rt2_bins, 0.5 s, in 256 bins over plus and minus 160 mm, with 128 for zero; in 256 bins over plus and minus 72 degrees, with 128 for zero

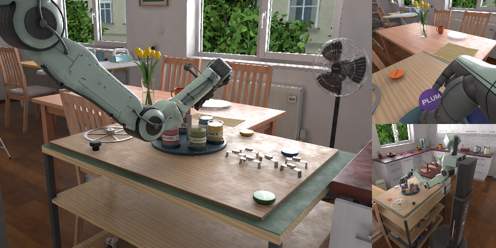R 723 141 114, -30 49 -82, 85 52 0, 33, tips 20 20 149, 19 89 150, 8 54 75, -13 52 67. Base. Camera -305 -811 457, 71 65 -27, 67 -74 1

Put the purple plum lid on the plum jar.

0 128 128 125 128 128 128 171 128 120 129 128 136 129 128 128 128 128 128 128 128 128 128
